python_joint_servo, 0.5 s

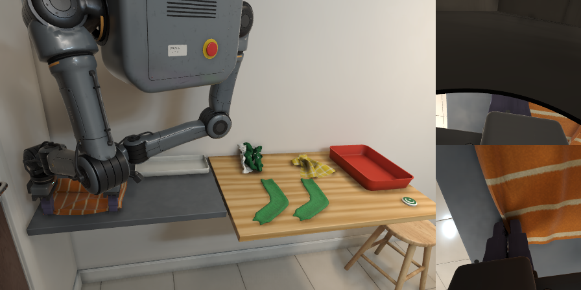R joints 0 0 -72 82 2 -78 9, 169 128 16, 3 5 -100, 87 -49 0, 7. L joints -23 -5 9 102 12 -77 39, 278 308 14, 3 4 -100, 87 -49 0, 3. Torso joints 664. Base. Camera -649 415 687, 65 -61 -45, -65 -75 8
right.servo_j([0.005, 0.003, -1.262, 1.426, 0.043, -1.367, 0.165])
right.gripper.move(0.007)
left.servo_j([-0.408, -0.079, 0.153, 1.789, 0.208, -1.336, 0.682])
left.gripper.move(0.003)
torso.move(0.664)
base.move(0.000, 0.000, 0.000)

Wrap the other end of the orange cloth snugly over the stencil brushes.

right.servo_j([-0.014, 0.051, -1.143, 1.632, -0.011, -1.508, 0.100])
left.servo_j([-0.363, 0.055, -0.030, 1.898, 0.325, -1.497, 0.780])
left.gripper.move(0.006)
